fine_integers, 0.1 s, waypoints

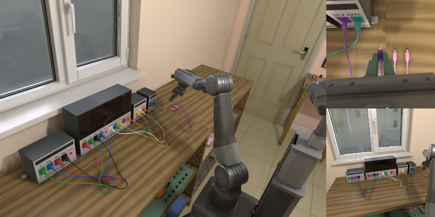R 624 -356 106, 43 2 -90, 6 -100 0, 10. Base. Camera -13 862 851, 42 -74 -52, -83 -55 11
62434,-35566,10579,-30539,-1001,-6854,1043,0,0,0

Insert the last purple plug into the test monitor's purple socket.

61330,-30295,10579,-30422,-1389,-6750,42,-14,31,0
